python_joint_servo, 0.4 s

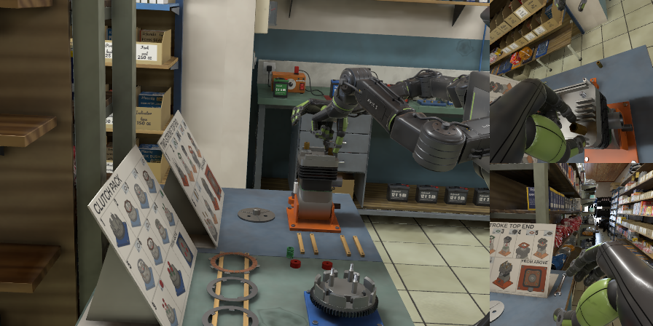R joints 60 84 -73 108 -165 0 -74, 539 -321 215, 48 62 -62, 86 -17 49, 47, tips 15 16 124, 21 78 126, 4 78 126, -13 78 122, -28 80 109. L joints 82 30 -67 95 85 -73 -1, 499 25 225, -1 1 -100, -43 90 1, 9, tips 15 -29 124, 15 -65 126, 7 -42 72, -9 -39 63, -22 -40 57. Torso joints 461. Base. Camera 733 1591 611, 0 -96 -27, -100 -1 5
right.servo_j([1.042, 1.469, -1.273, 1.881, -2.876, 0.001, -1.286])
right.gripper.move(0.047)
right.move_thumb(0.015, 0.016, 0.124)
right.move_index(0.021, 0.078, 0.126)
right.move_middle(0.004, 0.078, 0.126)
right.move_ring(-0.013, 0.078, 0.122)
right.move_little(-0.028, 0.080, 0.109)
left.servo_j([1.426, 0.523, -1.163, 1.664, 1.487, -1.279, -0.024])
left.gripper.move(0.009)
left.move_thumb(0.015, -0.029, 0.124)
left.move_index(0.015, -0.065, 0.126)
left.move_middle(0.007, -0.042, 0.072)
left.move_ring(-0.009, -0.039, 0.063)
left.move_little(-0.022, -0.040, 0.057)
torso.move(0.461)
base.move(0.000, 0.000, 0.000)

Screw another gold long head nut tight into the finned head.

right.servo_j([1.026, 1.466, -1.259, 1.877, -2.877, -0.001, -1.288])
right.move_index(0.021, 0.077, 0.126)
left.servo_j([1.470, 0.448, -1.245, 1.857, 0.996, -1.558, 1.047])
left.gripper.move(0.008)
left.move_thumb(0.015, -0.031, 0.124)
left.move_index(0.015, -0.062, 0.126)
left.move_middle(0.006, -0.043, 0.074)
left.move_ring(-0.010, -0.040, 0.066)
left.move_little(-0.021, -0.039, 0.059)
torso.move(0.462)
